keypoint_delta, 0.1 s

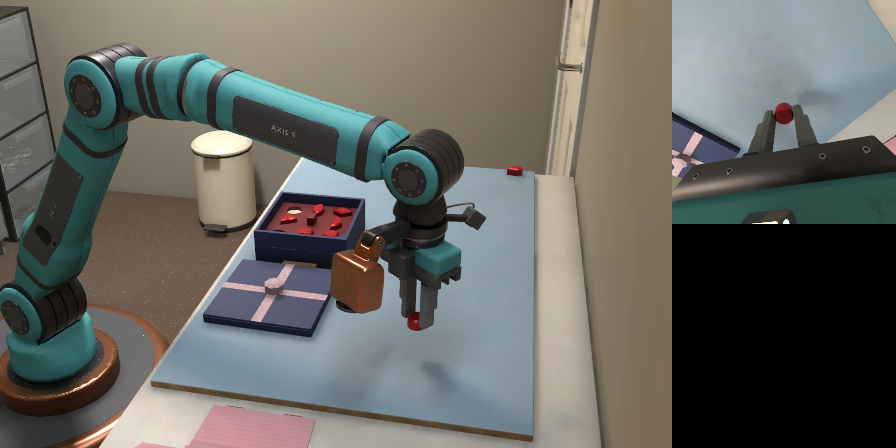R 106 615 906, 0 100 0, 62 0 -78, 26. Base. Camera 695, -1 46 89, 100 1 0

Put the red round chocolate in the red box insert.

R467474565504500497497500504 B500500500
